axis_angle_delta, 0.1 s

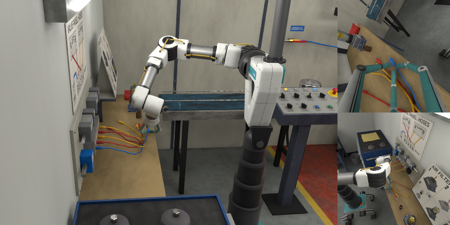R 496 -175 905, 12 -66 -74, -12 73 -67, 16, tips 0 -18 200, 11 7 199, -11 6 200. Base. Camera 427 1265 1656, -2 -91 -41, -100 0 4

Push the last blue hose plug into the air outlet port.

position: 0.0 -0.4 -0.9; rotation: 0.01 0.76 -0.65 0.1; gripper: 1.6; thumb: 0.0 -0.1 0.1; index: -0.1 0.0 0.0; middle: 0.0 0.0 0.0
base: 0.0 0.0 0.0
